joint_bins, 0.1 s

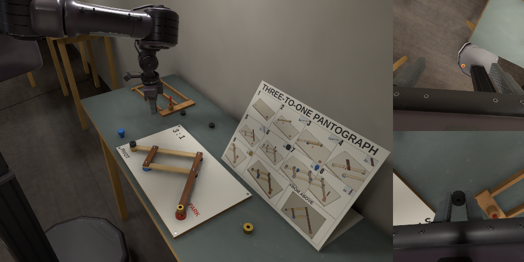R joints 76 37 -106 91 -65 -12 12, 463 -172 64, 1 1 -100, 76 65 1, 22. L joints -29 130 34 116 -72 29 143, 429 293 354, 0 0 -100, 0 -100 0, 110. Torso joints 889. Base. Camera -227 -935 704, 63 50 -60, 61 -79 -1

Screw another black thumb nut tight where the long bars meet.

135 139 119 136 133 131 97 0 128 128 128 128 128 128 128 255 128 128 128 128
